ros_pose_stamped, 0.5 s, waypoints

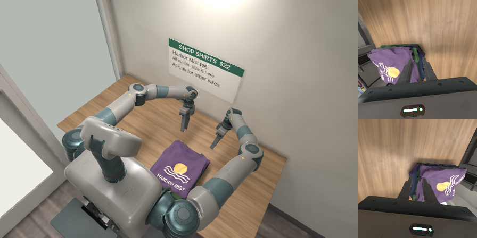R 661 -120 176, -38 14 -91, -92 0 39, 34. L 662 107 176, -38 -13 -92, 93 -1 -38, 34. Base. Camera -72 -304 1319, 53 33 -78, 57 -82 4
right_pose: {position: {x: 0.6609, y: -0.1198, z: 0.1757}, orientation: {x: 0.681, y: -0.702, z: -0.187, w: 0.091}}
right_gripper: {position: 0.0338}
left_pose: {position: {x: 0.6620, y: 0.1071, z: 0.1763}, orientation: {x: -0.686, y: -0.699, z: 0.182, w: 0.091}}
left_gripper: {position: 0.0341}
base: {forward: 0.0000, left: 0.0000, turn_left: 0.000}

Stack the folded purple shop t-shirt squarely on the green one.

right_pose: {position: {x: 0.6671, y: -0.1250, z: 0.2281}, orientation: {x: 0.692, y: -0.706, z: -0.144, w: 0.044}}
right_gripper: {position: 0.0398}
left_pose: {position: {x: 0.6676, y: 0.1117, z: 0.2289}, orientation: {x: -0.696, y: -0.703, z: 0.141, w: 0.047}}
left_gripper: {position: 0.0401}
